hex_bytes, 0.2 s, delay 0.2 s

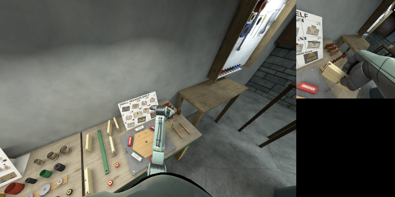R 155 711 523, 0 100 1, 66 -1 75, 11, tips 20 40 148, 30 71 150, 7 70 150, -14 51 67. Base. Head 28 42. Camera 939, 0 67 74, 100 0 0

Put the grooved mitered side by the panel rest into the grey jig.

9676FE91E8097FE743FFF80080080080080F802800800800800800800800800800800800
